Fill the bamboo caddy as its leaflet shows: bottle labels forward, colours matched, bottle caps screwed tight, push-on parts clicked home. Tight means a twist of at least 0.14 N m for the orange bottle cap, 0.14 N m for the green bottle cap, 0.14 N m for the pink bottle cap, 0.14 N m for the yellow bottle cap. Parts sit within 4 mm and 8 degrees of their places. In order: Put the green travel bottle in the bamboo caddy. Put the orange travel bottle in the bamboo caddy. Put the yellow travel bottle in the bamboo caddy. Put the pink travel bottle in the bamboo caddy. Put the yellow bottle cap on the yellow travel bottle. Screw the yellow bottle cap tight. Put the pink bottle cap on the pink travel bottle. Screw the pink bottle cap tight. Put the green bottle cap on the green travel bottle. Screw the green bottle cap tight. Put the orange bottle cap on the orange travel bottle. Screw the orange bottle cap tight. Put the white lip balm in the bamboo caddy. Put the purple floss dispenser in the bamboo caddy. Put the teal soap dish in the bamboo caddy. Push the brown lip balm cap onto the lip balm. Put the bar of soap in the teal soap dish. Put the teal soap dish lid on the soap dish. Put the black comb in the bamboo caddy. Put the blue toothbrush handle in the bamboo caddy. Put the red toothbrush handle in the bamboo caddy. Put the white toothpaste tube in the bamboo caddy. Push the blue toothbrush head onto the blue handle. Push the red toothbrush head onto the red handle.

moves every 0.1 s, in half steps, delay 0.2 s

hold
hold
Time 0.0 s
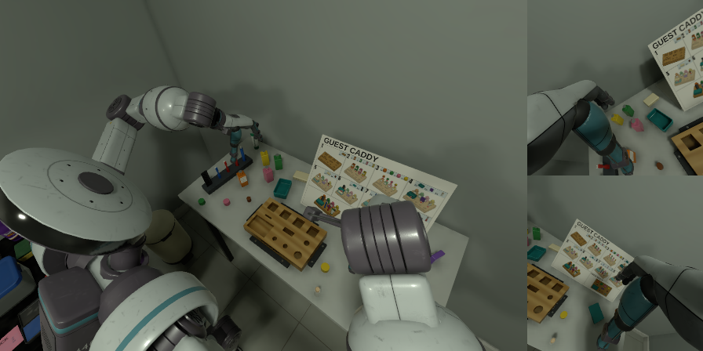C548 R539624312500600500564500577119t521486652i530630654m506630655e529636198 L463645420499600500436500423119t522514652i530370654m506370654e347616455

Li501500500m501500500
Li503500500m502500500
Li503500500m503500500
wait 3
Li501500500
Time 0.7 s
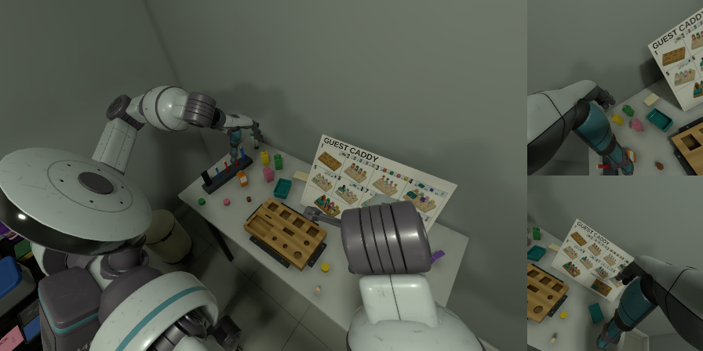C548 R539624312500600500564500577119t521486652i530630654m506630655e529636198 L463645420499600500436500423119t522514652i533371654m509370654e347616455

Li501501501
R502514497500490500500 L507508507500494500500t500497501i500506501m500504500
R503534492500476500500 L517520518500486500500t500493501i500510501m500507500
R506564484500456500500e498616511 L533542534500474500500t500490501i500510500m500510500
R510590478499438502500e488644514 L548560551500462500500t500490500i500506498m500511500
R512600474499432502500e478646514 L557574562500452500500t500490500i500506499m500511500
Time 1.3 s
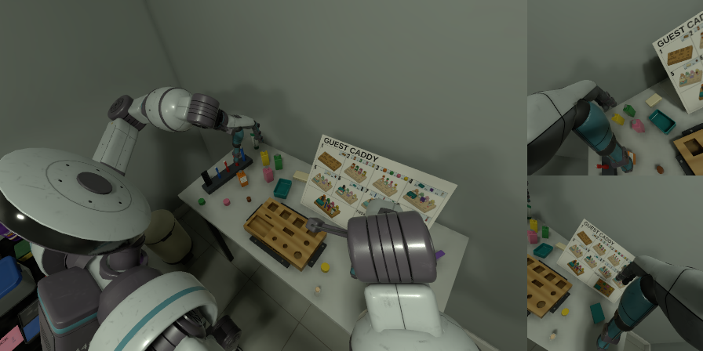C548 R539629311501600500555499584119t521486652i530630654m506630655e530642199 L465648423499600500441500419110t522508653i533380656m509375654e349617455

R509584479501444503500e478612514 L567584573502444501500t500490500i500507500m500510500e580520498
R504556486499460502500 L571590578502440501500t500489500i500509500m500510500e587504493
R500526493499480502500 L571592578503440499500t500489500i500510500m500511500e592482484
R499508497 L564580574504444498500t500489500i500511500m500511500e586484483
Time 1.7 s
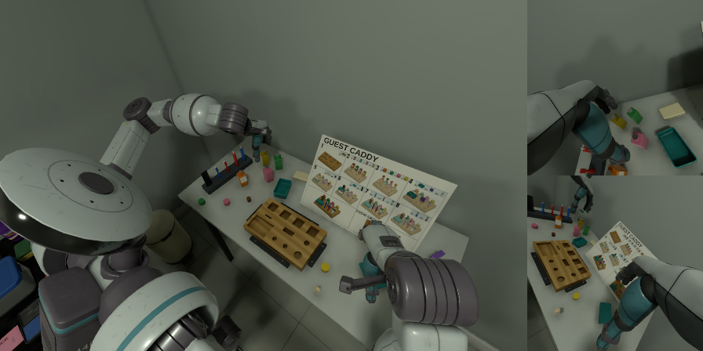C548 R541647306500600500513500599119t521486652i530630654m506630655e526672202 L479666438499600499478498402082t522494653i533391655m509391654e366622455

R498500499500500500500 L547560555504458498500t500496500i500502500m500502500e570496484
L530540534503474499500t500501500i501500500m500501500
R500498500 L513514516503488499500t499500500i500502500m500503500
Lt500496500i500505500
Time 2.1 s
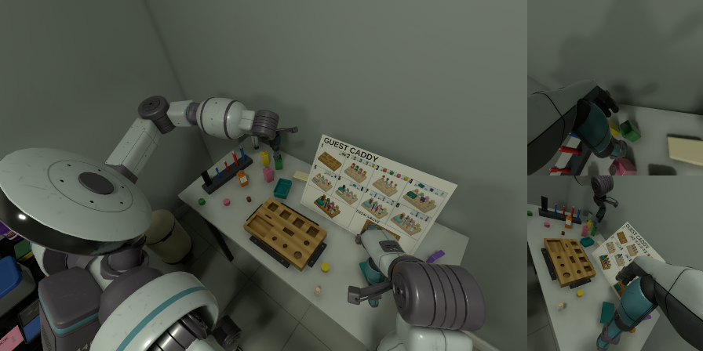C548 R541648306500600500510500600119t521486652i530630654m506630655e525673202 L489678450499600499509500400067t522486653i534398655m509398654e380620452

L500498500t500499500i500501500m500501500
Lt501488499i500505499m500505499
Lt500499500i500501500m500501500
Lt500496500i500503500m500503500
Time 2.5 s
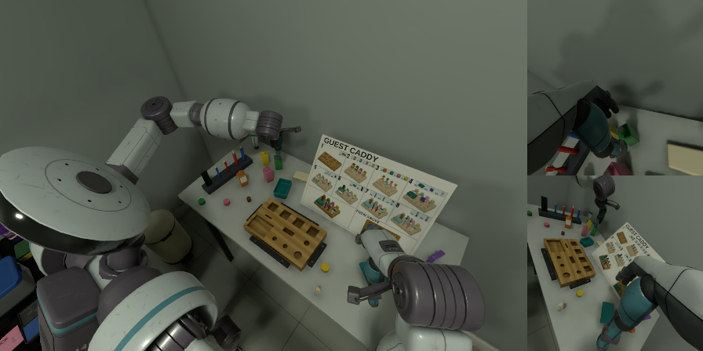C548 R541648306500600500510500600119t521486652i530630654m506630655e525674202 L489679450499600500510500401060t522482653i534402654m509402654e381621452

L500508500t499501500
L500518500t500496500i500505500m500505500
L499534502t500496500i500505500
L499548502t500496500i500505500m500505500
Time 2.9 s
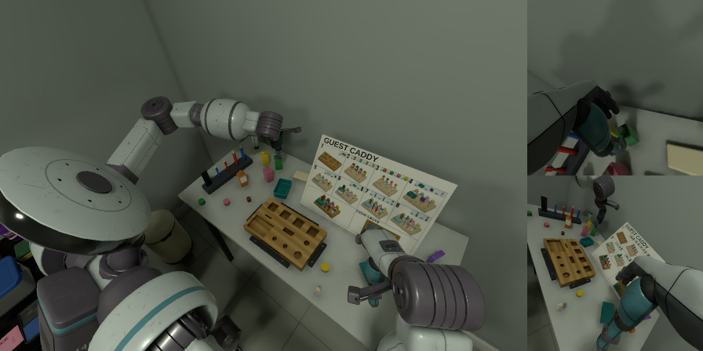C548 R541648306500600500510500600119t521486652i530630654m506630655e525674202 L489680450499600500510500401054t522479653i534404654m509405654e381621452

L499552502501500498500t500496500i500505500m500505500
L502542501i500505500m500505500e501520503
L500524500t500497500i500505500m500505500e499506502
Lt500496500i500505500m500504500
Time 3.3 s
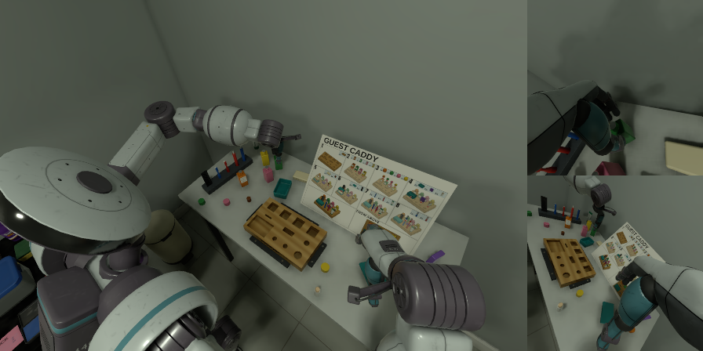C548 R541648306500600500510500600119t521486652i530630654m506630655e525674202 L489690451500600501510501401041t522474653i534412654m509412654e381627452

Li500505500m500505500
Lt499496500i500505500m500504500
L500502500t499496500i500505500m500505500
Lt500499500i500501500m501500500
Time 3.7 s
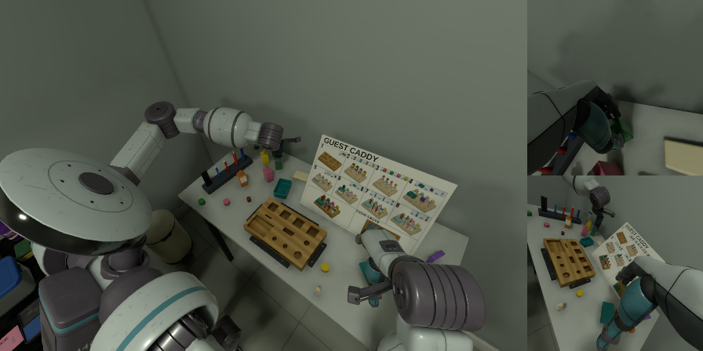C548 R541648306500600500510500600119t521486652i530630654m506630655e525674202 L489691450500600501510501401032t522471653i534418655m509418654e381627452

Lt501493498i499502499m500502499
Lt501486497i499505499m500505498
L501492498t502482496i499508498m499508497
L499480497500504500500
L501462491500514500500t501483496i499510497m499510497
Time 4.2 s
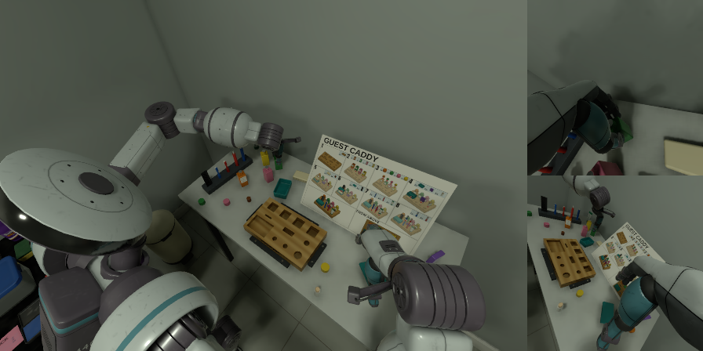C548 R541648306500600500510500600119t521486652i530630654m506630655e525674202 L489691450500600501510501401029t522469653i533419655m509419654e381627452

L501448484500526500500
L500436478500534500500m500509497e472466503
L499438476500538500500e467462502
L501438474500540500500
